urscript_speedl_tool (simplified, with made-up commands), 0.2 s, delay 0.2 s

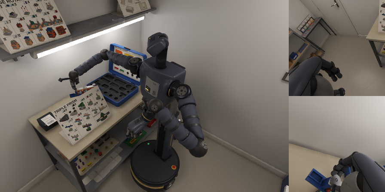R -591 983 1274, 0 100 0, -47 0 88, 17, tips 11 30 124, 24 60 125, 7 65 126, -10 43 56, -22 42 51. L -33 803 633, 1 100 0, 93 -1 38, 21, tips 15 -29 125, 24 -65 125, 7 -65 125, -10 -41 66, -21 -39 60. Base. Camera 1192, 1 64 77, 100 -2 0

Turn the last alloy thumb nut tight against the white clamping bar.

right: speedl(in_tool([0.000, 0.000, 0.000, 0.00, 0.00, 0.00]), a=5)
right: rq_move(185)
right: set_thumb([0.002, -0.018, 0.000])
right: set_index([0.001, 0.017, 0.000])
right: set_middle([0.001, 0.017, 0.001])
right: set_ring([0.000, 0.000, 0.000])
right: set_little([0.000, 0.000, 0.000])
left: speedl(in_tool([0.000, 0.000, 0.000, 0.00, 0.00, 0.00]), a=5)
left: rq_move(198)
left: set_thumb([0.000, 0.000, 0.000])
left: set_index([0.000, 0.000, 0.000])
left: set_middle([0.000, 0.000, 0.000])
left: set_ring([0.000, 0.000, 0.000])
left: set_little([0.000, 0.000, 0.000])
set_base([0.000, 0.000, 0.00])
